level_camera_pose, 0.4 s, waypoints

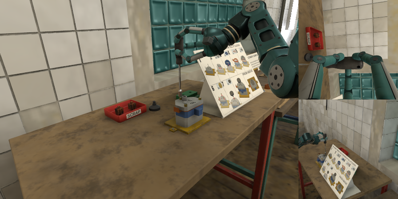R 102 49 673, -87 8 48, 22 -81 54, 31, tips 0 -21 150, 18 10 150, -26 15 150. Base. Camera 346, -3 34 94, 100 8 0
R526512418413508548522419554031t500500500i500500500m500500500 B500500500

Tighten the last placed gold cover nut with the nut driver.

R526513418413508548522419554016t498512495i470495483m542484471
